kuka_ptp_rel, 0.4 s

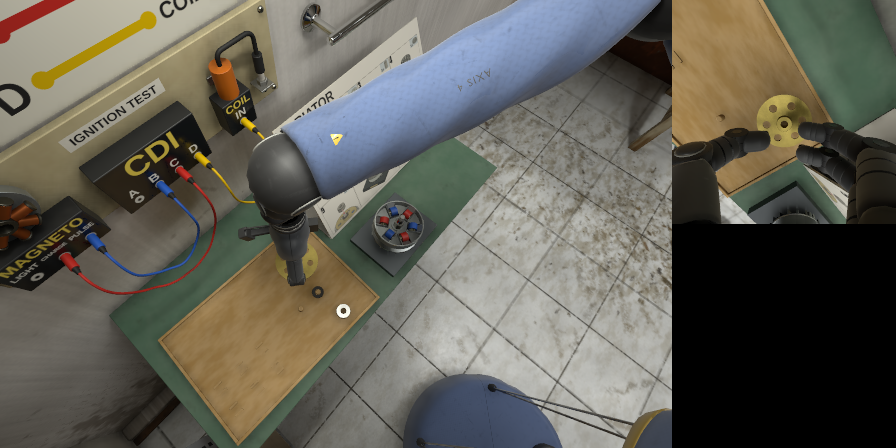R joints 109 14 -118 88 -66 19 -154, 832 9 68, 0 1 -100, 74 -67 -1, 30, tips 0 -27 159, 15 25 160, -15 26 160. Torso joints 580. Base. Camera 643 140 750, 22 -32 -92, -77 -64 4

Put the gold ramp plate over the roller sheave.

PTP_REL {A1 -1.65, A2 -0.20, A3 -0.60, A4 -0.46, A5 1.00, A6 -1.34, A7 -0.09}
GRIP(30.3)
